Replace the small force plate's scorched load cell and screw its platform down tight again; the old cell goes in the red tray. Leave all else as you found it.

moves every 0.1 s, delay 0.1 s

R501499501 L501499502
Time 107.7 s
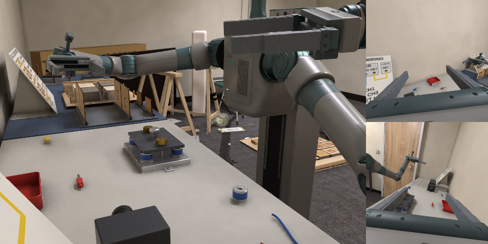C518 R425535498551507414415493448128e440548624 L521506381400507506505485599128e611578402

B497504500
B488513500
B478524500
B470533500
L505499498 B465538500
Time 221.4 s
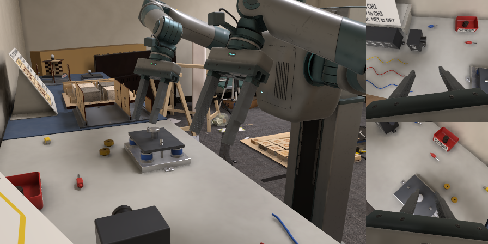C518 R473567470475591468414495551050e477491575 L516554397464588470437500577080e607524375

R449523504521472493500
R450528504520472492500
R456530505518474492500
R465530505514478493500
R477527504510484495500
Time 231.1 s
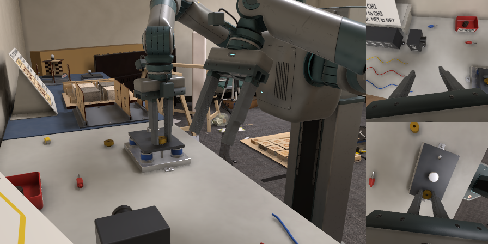C518 R489578457500600500584500554029e497482538 L516554397464588470437500577080e607524375

hold
R501500501500497500510
R501500501500491500508
R501500501500472500500
R500498501499453500500
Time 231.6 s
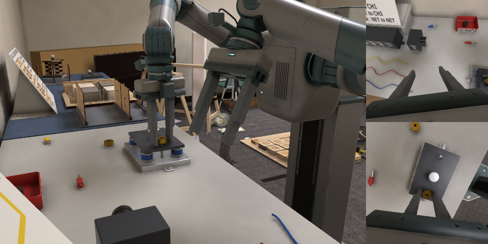C518 R489579457500600500581500559037e497483538 L516554397464588470437500577080e607524375

R500498502499439500500
R500499502500433500500
R500499501500431500500
R500499501500431500500
R501499501500431500500
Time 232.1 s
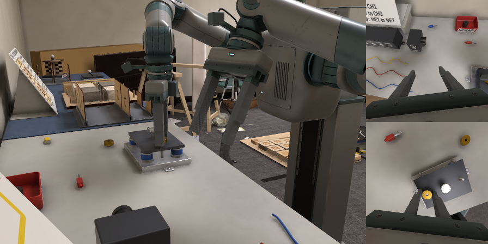C518 R489579457500600500505500600037e491489540 L516554397464588470437500577080e607524375

R501499501499431500500e492516501
R501499501499431500500
R500499501499431500500
R500499502500431501500
R500499502500430501500
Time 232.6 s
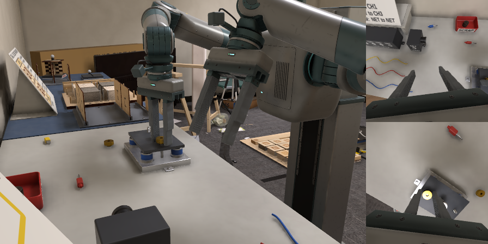C518 R489579457500600500419500558037e487496542 L516554397464588470437500577080e607524375

R501499501500430500500
R501499501500431500500
R501499501500431500500
R501499501500431500500
R500499502500431500500
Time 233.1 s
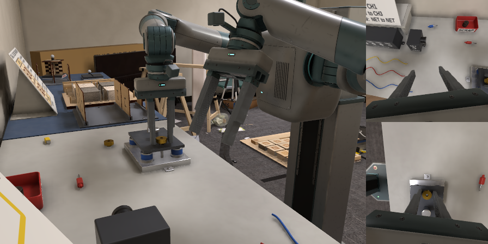C518 R489578457500600500408500462037e485503542 L516554397464588470437500577080e607524375

R500499502500431500500e498510498
R500499502500431500500
R501499501500431500500
R501499501500431500500
R501499501500430500500
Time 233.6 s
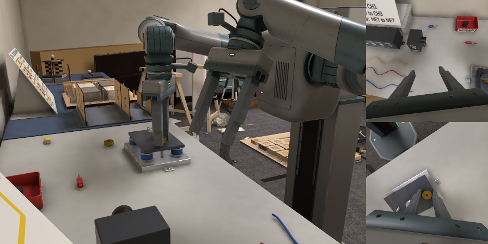C518 R489578457500600500483500401037e483507543 L516554397464588470437500577080e607524375

R500499501500430500500
R500499501500431500500
R501499502500431500500
R501499501500435500500
R501499502500456501500
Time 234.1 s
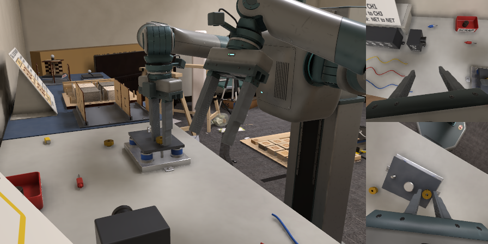C518 R489578457500600500574500433037e482512542 L516554397464588470437500577080e607524375

R501499501499483501483
R501499501500518500500
R500499501500546500500e503493497
R501499501500563500500
R501499501500570500500
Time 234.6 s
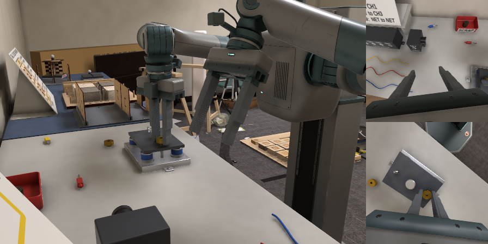C518 R488578457500600500571500430027e482512542 L516554397464588470437500577080e607524375

R501499501500571500500
R501499501499571500500
R501499501500572500500
R501499501500572500504
R501499501500572500500e504489498
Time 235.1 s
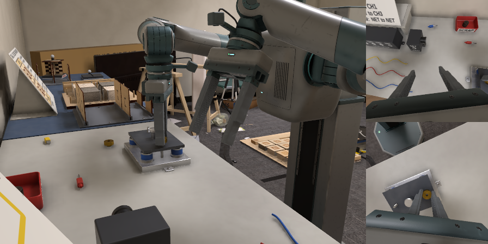C518 R488579457500600500476500403027e483508543 L516554397464588470437500577080e607524375

R501499501500572500500
R501499501500572500500
R501499501500572500500
R501499501500571500500
R501499501500571500500
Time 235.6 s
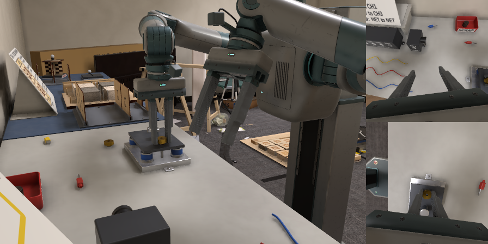C518 R489579457500600500404500472027e484503542 L516554397464588470437500577080e607524375

R501499501500572500500e507486496
R501499501500572500500
R501499501500572500500
R501499501500572500500
R501499501500572500500
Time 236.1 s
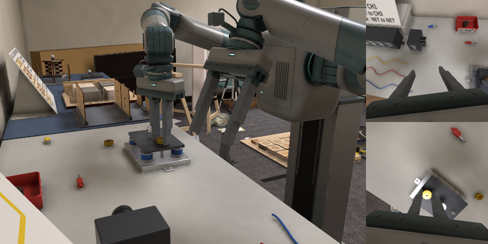C518 R489579457500600500427500569027e487497542 L516554397464588470437500577080e607524375

R501499501500572500500
R501499501500571500500e512483493
R501499501500571500500
R501499501500572500500
R501499501500572500500
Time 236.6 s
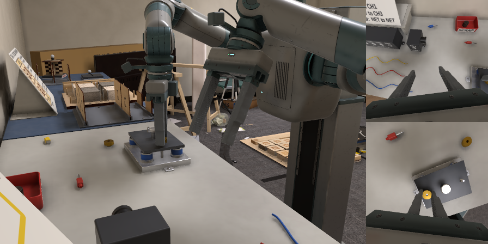C518 R489579457500600500523500597027e491490540 L516554397464588470437500577080e607524375

R501499501500572500500
R501499501500568500500
R501499501500549500500
hold
hold
